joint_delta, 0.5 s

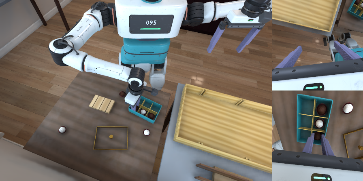R joints 92 26 -101 103 -90 80 18, 423 -78 38, 0 0 -100, 86 -52 0, 27. L joints 148 74 -106 121 -54 115 -126, 280 329 309, 0 0 -100, 0 -100 0, 128. Torso joints 318. Base. Camera 774 -105 735, -55 4 -84, 4 100 2

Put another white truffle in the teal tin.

R519501516500522520496497
